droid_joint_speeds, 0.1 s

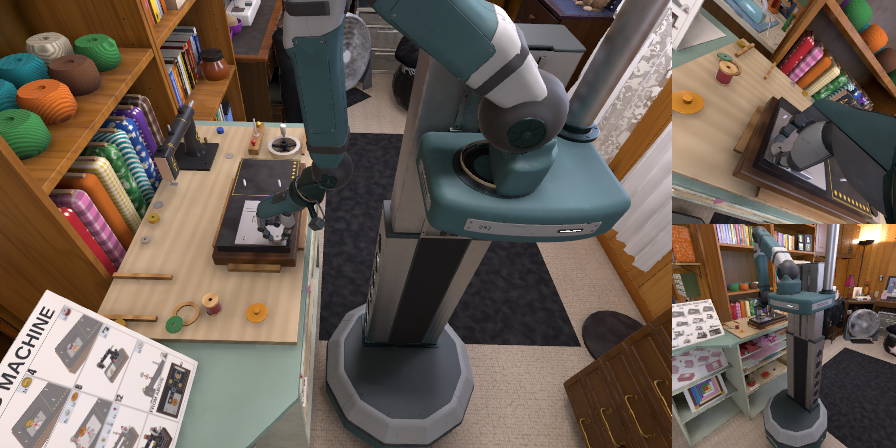R joints 99 47 139 -44 1, 22 -387 965, 0 -2 -100, -18 -98 2, 4, tips 9 34 125, 21 62 125, 7 45 69. Torso joints 837. Base. Camera 545 -262 1606, -66 1 -75, -2 100 2

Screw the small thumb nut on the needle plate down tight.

[0.00, 0.00, 0.00, 0.00, 0.00, 1.00, 0.000, 0.000, 0.000, 0.000, 0.000, 0.000, 0.000, 0.000, 0.000, 0.000, 0.000, 0.000, 0.00]
